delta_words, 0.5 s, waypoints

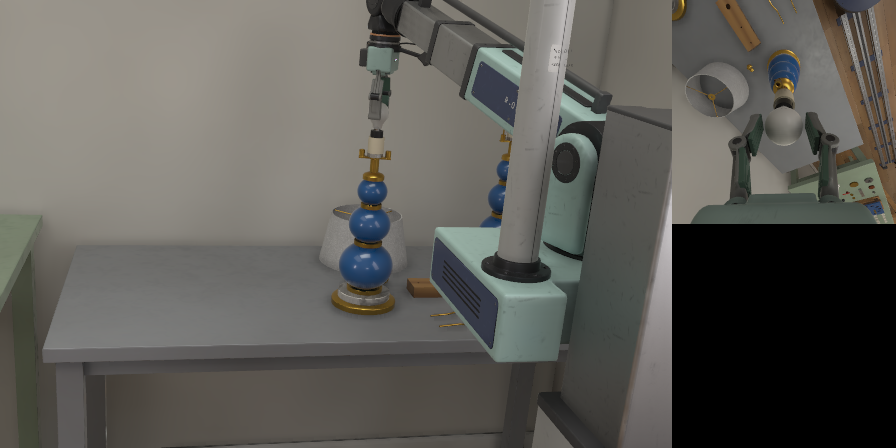R 107 259 1713, 0 100 0, -30 0 -95, 53. Base. Camera 1412, 2 29 96, 100 -7 0

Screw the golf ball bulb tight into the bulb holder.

R down 1 ccw 78 B500501500
